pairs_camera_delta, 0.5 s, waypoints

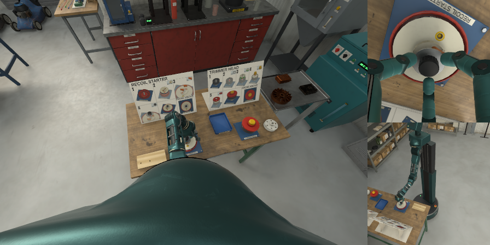R 17 93 912, 0 53 85, -98 16 -10, 39, tips 0 -28 152, 24 14 153, -24 14 152. Base. Camera 918, 0 -52 -86

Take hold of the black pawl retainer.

position x=+0 y=+0 z=+0 rotation rx=+0.7 ry=-10.7 rz=-17.9 grip=+1 thumb thumb_x=+0 thumb_y=+0 thumb_z=-1 index index_x=+0 index_y=+0 index_z=+0 middle middle_x=+1 middle_y=+0 middle_z=-1 | base forward=+0 left=+0 turn_left=+0.0
